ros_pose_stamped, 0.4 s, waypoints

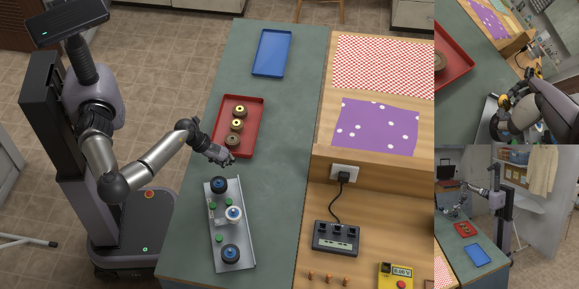R 464 -208 995, 2 0 -100, 96 -27 2, 14, tips 14 21 90, 14 57 92, 5 38 53, -8 36 47. Base. Camera 528 -1163 2381, -5 60 -80, 100 -1 -7
pose: {position: {x: 0.4641, y: -0.2081, z: 0.9947}, orientation: {x: 0.796, y: 0.605, z: 0.010, w: 0.007}}
gripper: {position: 0.0141}
thumb: {thumb_x: 0.0144, thumb_y: 0.0208, thumb_z: 0.0903}
index: {index_x: 0.0142, index_y: 0.0573, index_z: 0.0916}
middle: {middle_x: 0.0053, middle_y: 0.0377, middle_z: 0.0531}
ring: {ring_x: -0.0084, ring_y: 0.0355, ring_z: 0.0466}
base: {forward: 0.0000, left: 0.0000, turn_left: 0.000}

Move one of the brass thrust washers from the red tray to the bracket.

pose: {position: {x: 0.4510, y: -0.2634, z: 0.9963}, orientation: {x: 0.804, y: 0.595, z: 0.007, w: 0.008}}
gripper: {position: 0.0004}
thumb: {thumb_x: 0.0148, thumb_y: 0.0274, thumb_z: 0.0882}
index: {index_x: 0.0153, index_y: 0.0500, index_z: 0.0892}
ring: {ring_x: -0.0084, ring_y: 0.0355, ring_z: 0.0465}
